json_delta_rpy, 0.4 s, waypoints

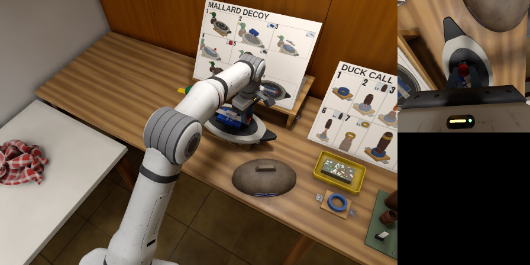R 663 -239 131, 0 0 -100, -82 57 0, 23. Base. Camera 26 -263 900, 57 19 -80, 20 -98 -9

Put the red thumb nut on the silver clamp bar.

{"arm": {"position": {"x": -2.0, "y": -0.4, "z": -4.0}, "rotation": {"roll": 0.1, "pitch": 0.1, "yaw": 42.9}, "grip": 0.12}, "base": {"forward": 0.2, "left": 0.0, "turn_left": 0.0}}
